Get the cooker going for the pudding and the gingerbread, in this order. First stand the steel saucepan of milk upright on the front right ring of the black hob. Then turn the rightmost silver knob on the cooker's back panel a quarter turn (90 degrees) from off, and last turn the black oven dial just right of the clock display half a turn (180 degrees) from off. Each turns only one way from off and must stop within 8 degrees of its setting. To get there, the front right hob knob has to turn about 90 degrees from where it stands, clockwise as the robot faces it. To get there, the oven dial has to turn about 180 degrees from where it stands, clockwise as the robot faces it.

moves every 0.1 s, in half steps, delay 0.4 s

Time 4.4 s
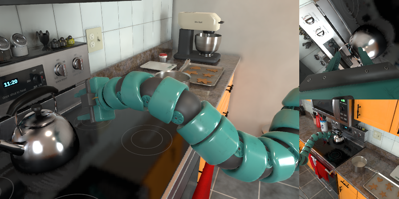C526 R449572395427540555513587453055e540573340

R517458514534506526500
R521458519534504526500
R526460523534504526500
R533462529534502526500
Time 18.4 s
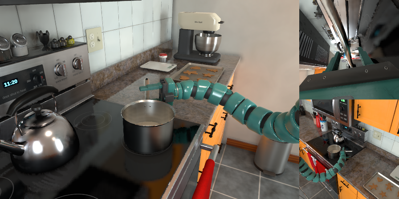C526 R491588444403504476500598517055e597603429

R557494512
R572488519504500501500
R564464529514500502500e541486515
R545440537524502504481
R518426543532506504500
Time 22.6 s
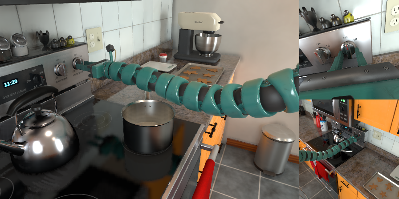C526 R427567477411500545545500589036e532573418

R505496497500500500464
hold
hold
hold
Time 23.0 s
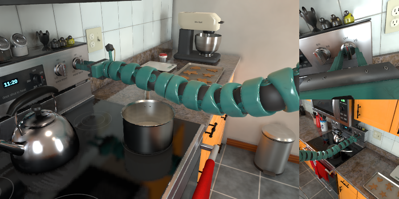C526 R427567478411500546546500589036e532573418

hold
hold
R503496499490500505500
R503496499472500514500
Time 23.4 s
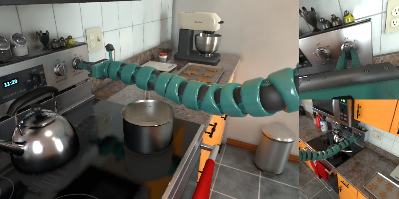C526 R427567477411500546546500589013e532573418

R503496499449500528500
R503496499426500539500
R504496499414498546500
R504496499409498548500
R504498501406498550500
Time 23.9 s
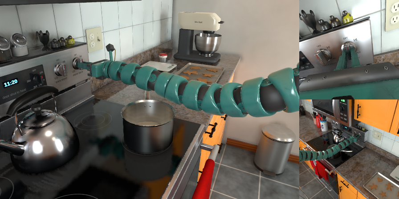C526 R427567477411500546545515588013e531572417

R504498501406500550500
R504498501419500543500
R504498501434500535500
R506500502454500525500
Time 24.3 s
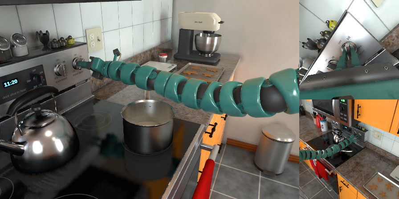C526 R427566477411500546530575558013e531570416

R506500502472500514500
R506500502487500508500
hold
hold
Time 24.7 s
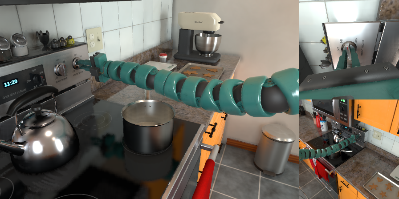C526 R427566477411500545504600509013e530568415

R506500502500500500523
hold
hold
hold
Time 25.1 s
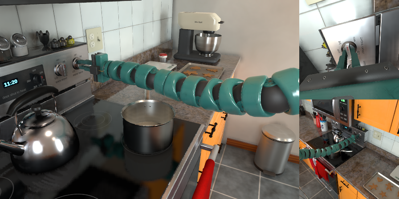C526 R427566477411500545500600500013e530568415

hold
R503498497
R504498495
R512502489504498499500
R521504481511496497500
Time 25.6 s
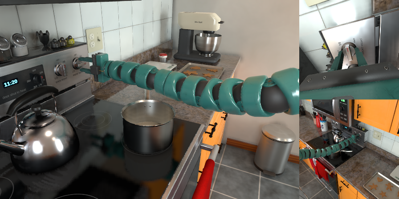C526 R427566478411500545500600499036e530568415

R520504471520492492500e530528503
R512500458525490487500
R499500451530492485500
R486500451533492483500
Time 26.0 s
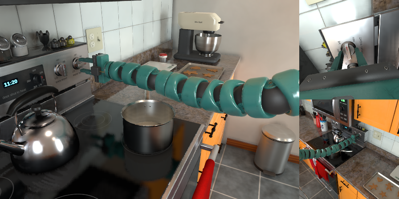C526 R429568476410499544501600503036e533571415

R477496453531492483500
R479494453531492483500
R480494452533492483500
R480496452533492481500
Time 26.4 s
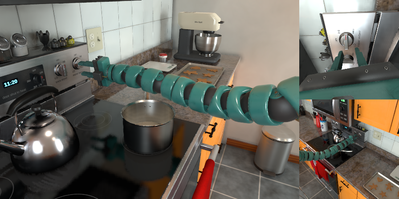C526 R429568467408501538511596524036e536573412

R480498452531492481500
R480498452531492481500
R480498452533492483500
R481498454533492483500
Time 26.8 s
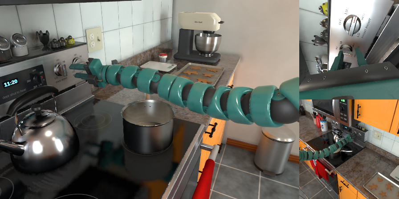C526 R424568457406505533521586547036e533570408

R481498454531492481500
R481496454531492481500
R480494452531492483500
R477496453531492483500
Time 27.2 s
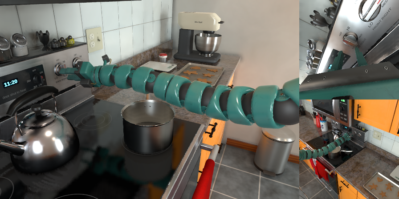C526 R419568447405510529528569567036e530568402

R474496458531492483500
R469496465528492484500
R468496481519492485500
R469494492512492489500
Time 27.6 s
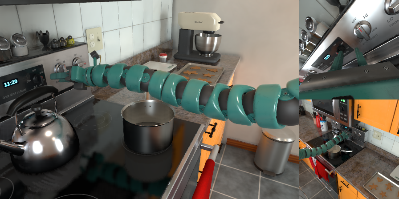C526 R414568437405516527531547583036e525563396

R479494500506494494500
R488492498505496497500
R497494497
R501496498
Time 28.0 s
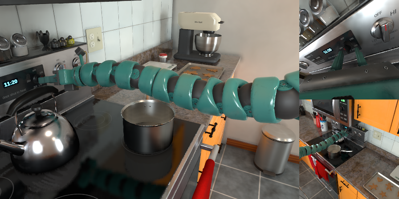C526 R406568433405522524530530591036e518557393

hold
hold
hold
hold
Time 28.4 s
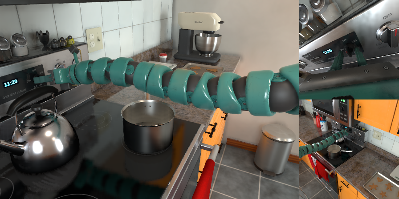C526 R404568432405523522528527592036e516556394

R505496497
R506496496
hold
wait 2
R507494498
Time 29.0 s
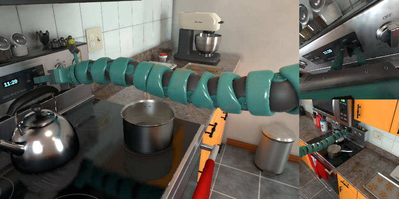C526 R404568432405523522528528592036e516556394

R508490494500500500464
hold
hold
hold
hold
